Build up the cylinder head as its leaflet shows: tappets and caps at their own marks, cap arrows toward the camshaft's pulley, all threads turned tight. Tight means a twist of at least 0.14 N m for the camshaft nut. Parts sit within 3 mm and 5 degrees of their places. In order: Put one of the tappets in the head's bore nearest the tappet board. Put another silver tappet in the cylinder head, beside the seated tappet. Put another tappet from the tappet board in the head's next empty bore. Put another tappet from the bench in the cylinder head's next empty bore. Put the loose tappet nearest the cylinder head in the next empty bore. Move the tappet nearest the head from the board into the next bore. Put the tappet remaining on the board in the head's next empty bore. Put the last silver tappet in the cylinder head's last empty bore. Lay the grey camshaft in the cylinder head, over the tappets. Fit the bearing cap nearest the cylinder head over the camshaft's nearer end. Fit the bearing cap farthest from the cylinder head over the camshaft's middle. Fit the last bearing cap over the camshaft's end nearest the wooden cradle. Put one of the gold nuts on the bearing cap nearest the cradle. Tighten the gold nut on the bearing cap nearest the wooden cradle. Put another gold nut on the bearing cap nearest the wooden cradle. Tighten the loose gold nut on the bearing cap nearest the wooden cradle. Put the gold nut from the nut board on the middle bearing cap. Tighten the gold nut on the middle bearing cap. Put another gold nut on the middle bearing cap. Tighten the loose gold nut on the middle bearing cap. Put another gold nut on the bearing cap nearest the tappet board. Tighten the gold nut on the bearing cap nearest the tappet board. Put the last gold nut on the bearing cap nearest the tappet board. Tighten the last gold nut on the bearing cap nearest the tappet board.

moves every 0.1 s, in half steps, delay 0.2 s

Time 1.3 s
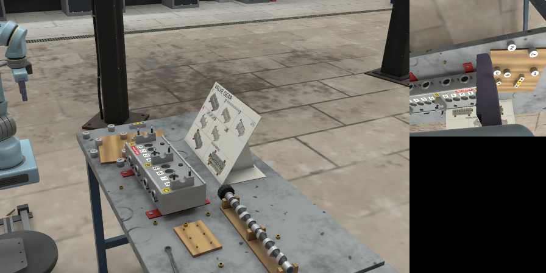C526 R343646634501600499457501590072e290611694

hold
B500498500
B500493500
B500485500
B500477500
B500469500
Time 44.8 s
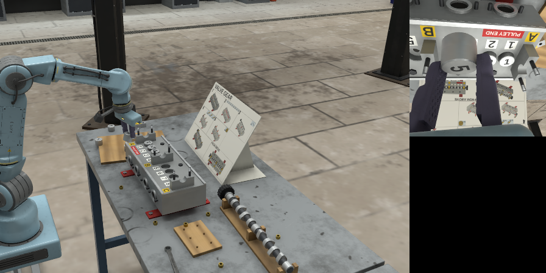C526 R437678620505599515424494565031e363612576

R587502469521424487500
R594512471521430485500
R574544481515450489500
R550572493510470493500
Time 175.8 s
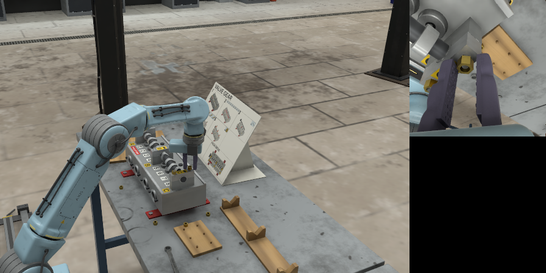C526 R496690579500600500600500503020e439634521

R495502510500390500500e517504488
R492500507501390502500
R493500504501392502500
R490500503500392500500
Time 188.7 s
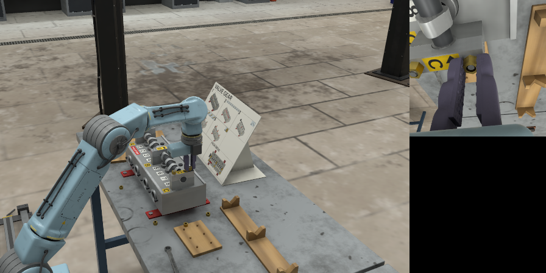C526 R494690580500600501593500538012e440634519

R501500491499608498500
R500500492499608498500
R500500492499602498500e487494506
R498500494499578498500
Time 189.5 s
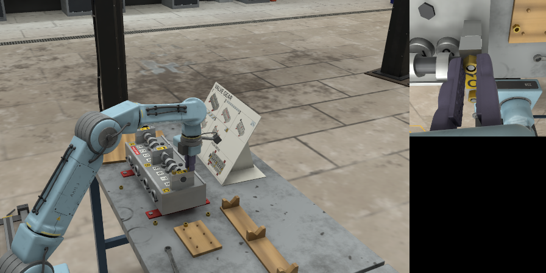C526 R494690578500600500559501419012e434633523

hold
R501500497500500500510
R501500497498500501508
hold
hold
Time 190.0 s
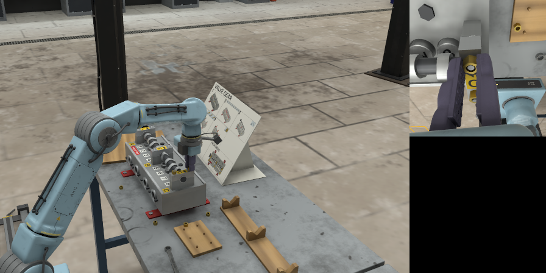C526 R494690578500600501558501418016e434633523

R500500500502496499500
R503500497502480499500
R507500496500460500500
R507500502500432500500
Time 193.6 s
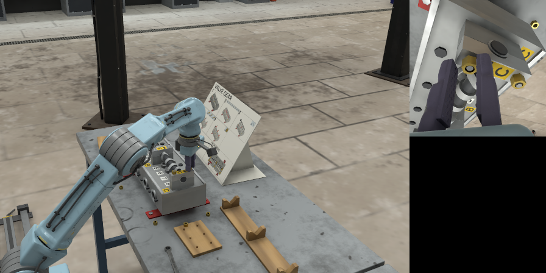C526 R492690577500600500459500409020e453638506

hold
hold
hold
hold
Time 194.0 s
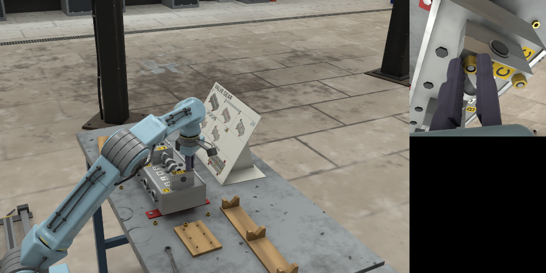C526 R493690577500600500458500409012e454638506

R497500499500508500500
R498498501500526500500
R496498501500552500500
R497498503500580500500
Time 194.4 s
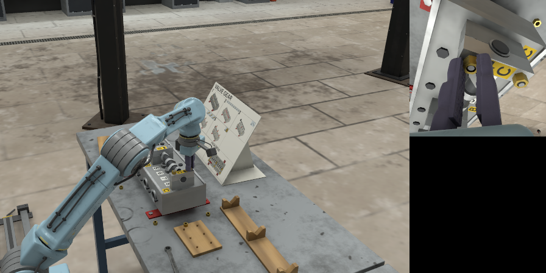C526 R492690577500600500454500411012e454638506

R497498503498596501500
R497498505498604501500
R499498504497604499500
R500498506497604499500e489496512
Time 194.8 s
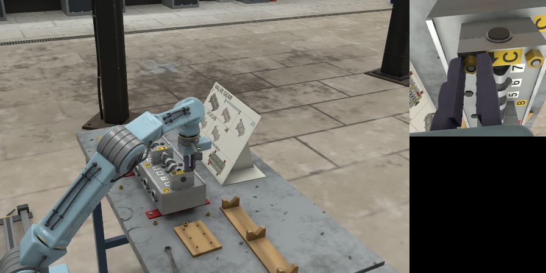C526 R492690578500600500411500455012e451637508

R502498506499604498500
R502498506499604498500
R504498505499604498500
R506498505500604500500
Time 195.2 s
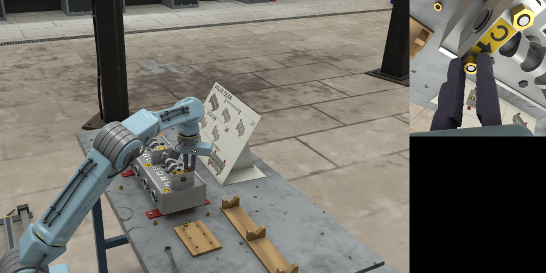C526 R491690579500600500405500531012e448635510

R506498505498604501500
R507498502497602499500
R507498502499602498500e493502511
R508498500499606498500
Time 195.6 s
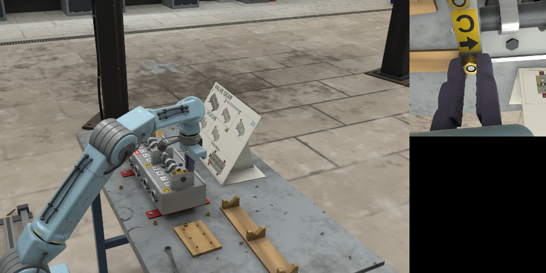C526 R492690580500600500454500589012e445635514

R508498500499608498500
R508498498499608498500
R507498496497608499500
R506498494497608499500
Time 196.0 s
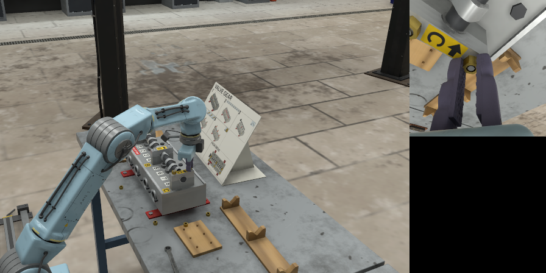C526 R493690580500600500532500595012e443635517

R506498494499606498500
R504498492499608498500e492496507
R504498492499608498500
R501498491500610500500
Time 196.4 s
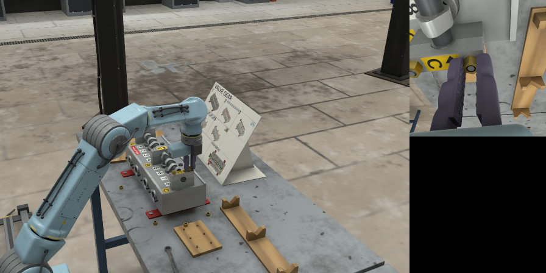C526 R494690580500600500591500542012e440634520

R501498491499608498500
R500498492497608499500
R500498492497604499500
R498498494499584498500
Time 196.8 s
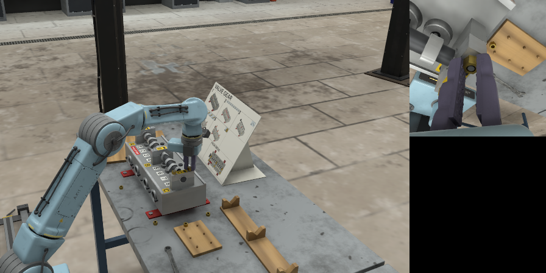C526 R494690579500600500592500462012e437633521

R499498496499556498500
R501498496500528500500
hold
R501498497
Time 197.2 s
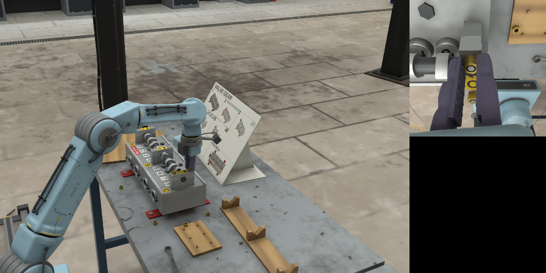C526 R494690578500600500559500419012e434633524

hold
R501498497500500500510
R501498497500500500508
hold
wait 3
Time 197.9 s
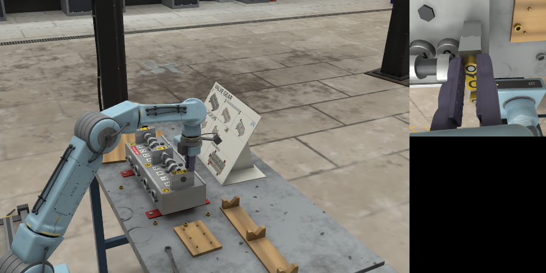C526 R494690578500600501557501418012e433633524

R500502500498498501500
R501502497498484501500
R505500496500464500500
R506500500502436499500
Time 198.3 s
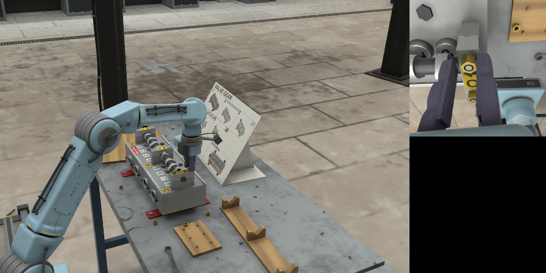C526 R494690577500600500559500419020e434633524

R506500506500412500500
R505502509501398502500e526508488
R503500510501394502500
R502500508500392500500
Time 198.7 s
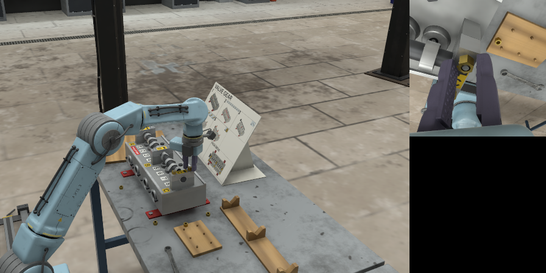C526 R495690578500600500592500461020e436633522

R497500511500390500500
R496500508501390502500
R494500508501390502500
R494500508501392502500
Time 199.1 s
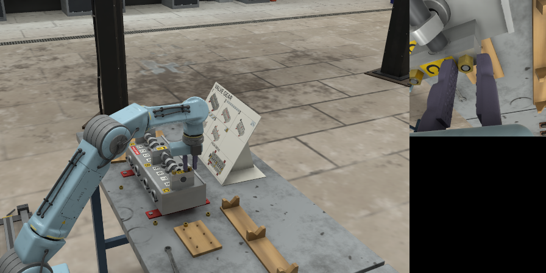C526 R495690580500600500592500540020e440635520

R494500506500392500500
R492500502500390500500e514502483
R488500502501390502500
R492500500501392502500
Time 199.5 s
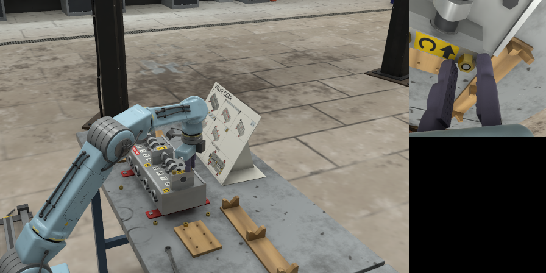C526 R494690581500600500533500594020e443635518

R491500499500392500500
R491500497500392500500
R492500494501392502500
R494500494503394501500
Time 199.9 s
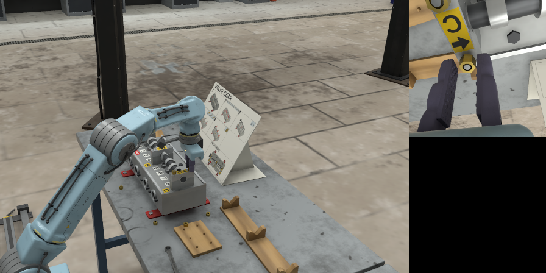C526 R492690581500600500453500588020e445635515

R496500493503396501500
R495500491500396500500e514502479
R498500492500398500500
R501500491501398502500
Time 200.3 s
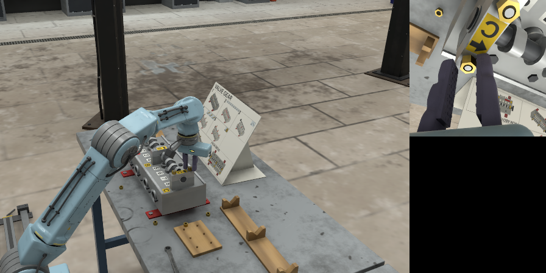C526 R491690580500600500404500527020e447635511

R501500491501396502500
R504500492503396501500
R506500492502402499500
R506500494502410499500
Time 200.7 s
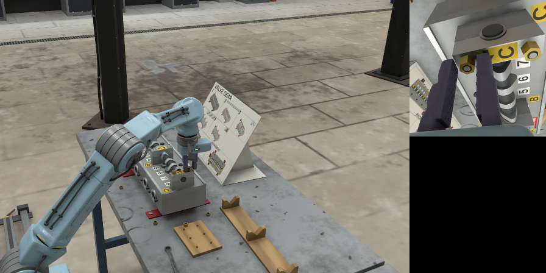C526 R491690578500600500412499452020e450636508

R506500500500432500500
R506500505500456500500e515512500
R503500503500480500500
hold
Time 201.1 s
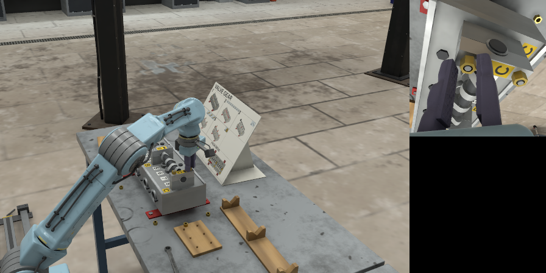C526 R492690577500600500454500411020e453637506

hold
hold
R498500501500500500480
hold
R500500500
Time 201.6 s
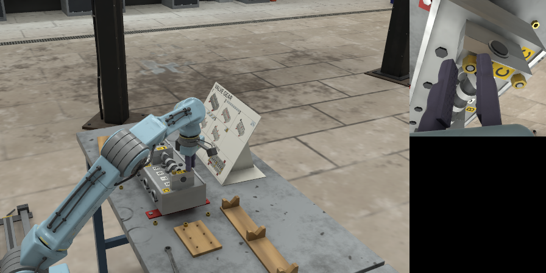C526 R492690577500600500458500409020e454638506

hold
hold
hold
R499500498500508500500
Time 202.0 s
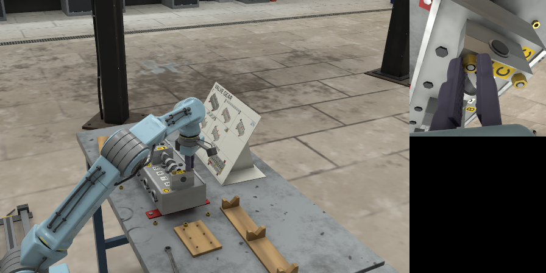C526 R492690577500600500458500409012e454638506

R498500501500524500500
R498500501500544500500
R497500503500572500500
R497500503498594501500
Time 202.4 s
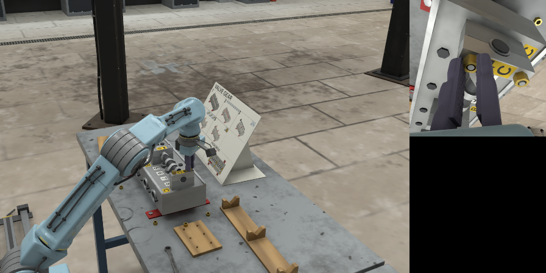C526 R492690578500600500451500413012e453638506

R497500505498600501500
R499500504499602498500
R499500504499602498500e491496511
R501500504498604501500
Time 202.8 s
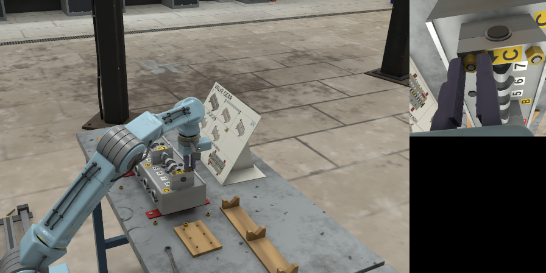C526 R492690578500600500409500459012e451636508

R502500506498604501500
R504502505497604499500
R504502505497604499500
R505502503497604499500
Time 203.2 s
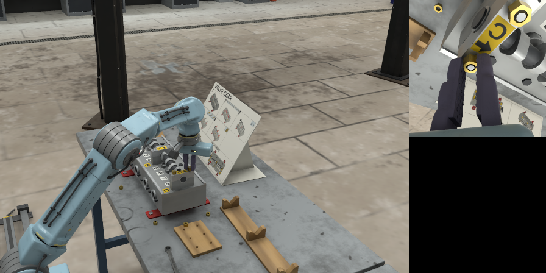C526 R492690579500600500407500536012e448636511

R505502503499604498500
R506500500499606498500e493500511
R506500500498602501500
R506500498498602501500
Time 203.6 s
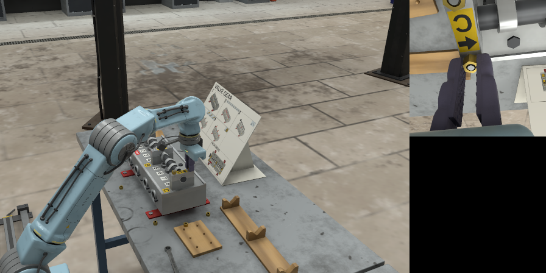C526 R492690580500600500460500592012e445635515

R508500498499604498500
R507500496499606498500
R505500496497602499500
R505500494498604501500
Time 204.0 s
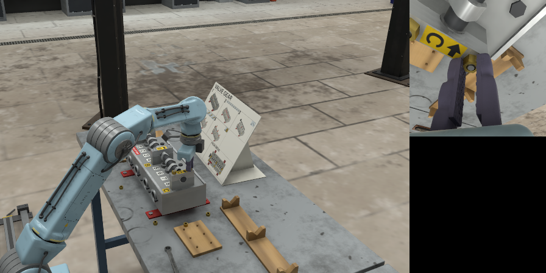C526 R493690580500600500536500593012e443635517

R505500494500604500500e492496507
R504500492499604498500
R502500493499606498500
R502500493497596499500
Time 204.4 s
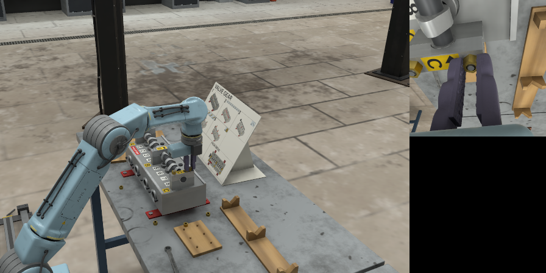C526 R494690580500600500591500541012e440634519

R500500494498576501500
R501500496500558500500
R501500496499550498500
R501500496499550498500
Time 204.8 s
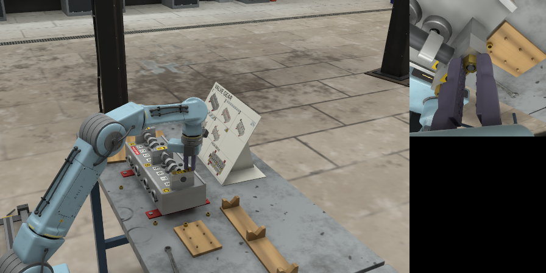C526 R494690579500600500596500472012e437633522

R501500496499550498500
R499500496500550500500e496498499
R499500496500552500500
R499500498499544498500
